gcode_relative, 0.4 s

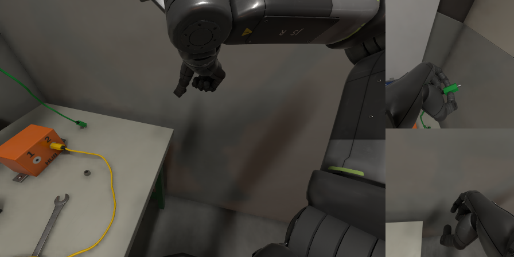R 439 -238 228, 29 11 -95, 35 -94 0, 18, tips 17 24 106, 17 70 108, 6 44 74, -10 40 66, -22 39 59. L 603 111 576, 48 -73 -48, -84 -55 -1, 3, tips 18 -33 106, 18 -59 108, 7 -45 62, -10 -43 56, -22 -42 51. Base. Head -33 36. Camera 159 -48 430, 56 -44 -70, -54 -84 10

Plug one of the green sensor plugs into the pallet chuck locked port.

T1 G91 G1 X0.0 Y0.0 Z0.0 A0.0 B0.0 C0.0 S17.5
T2 G91 G1 X-68.4 Y-29.9 Z-0.5 A1.1 B0.7 C-3.6 S0.0
T2 M100 (thumb) 0.0 -1.1 -0.6
T2 M100 (index) 0.4 1.1 -0.6
